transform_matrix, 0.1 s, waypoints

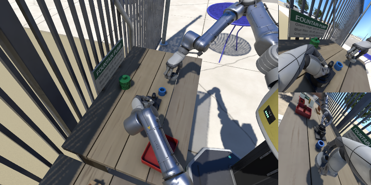R 470 -403 78, 0 0 -100, 79 62 0, 50, tips 13 16 134, 26 82 135, 7 83 136, -11 46 60. L 600 -189 77, -61 -58 -53, -69 73 0, 1, tips 17 -39 134, 17 -63 136, 7 -49 67, -11 -46 60. Camera 604 348 729, 7 -67 -74, -100 -9 -1
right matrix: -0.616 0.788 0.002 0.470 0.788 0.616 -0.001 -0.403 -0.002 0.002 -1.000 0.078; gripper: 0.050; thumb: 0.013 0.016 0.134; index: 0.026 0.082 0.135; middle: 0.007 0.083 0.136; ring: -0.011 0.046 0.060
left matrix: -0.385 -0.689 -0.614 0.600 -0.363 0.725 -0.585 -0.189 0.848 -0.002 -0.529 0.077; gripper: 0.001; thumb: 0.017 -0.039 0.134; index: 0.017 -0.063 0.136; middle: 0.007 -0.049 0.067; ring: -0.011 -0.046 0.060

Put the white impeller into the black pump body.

right matrix: -0.618 0.786 -0.003 0.471 0.786 0.618 0.004 -0.404 0.005 0.000 -1.000 0.077; gripper: 0.036; thumb: 0.015 0.052 0.124; index: 0.024 0.064 0.131; middle: 0.006 0.067 0.130
left matrix: -0.385 -0.689 -0.614 0.600 -0.365 0.724 -0.585 -0.188 0.848 -0.001 -0.530 0.076; gripper: 0.000; thumb: 0.017 -0.038 0.134; index: 0.018 -0.062 0.135; middle: 0.007 -0.049 0.068; ring: -0.011 -0.046 0.061
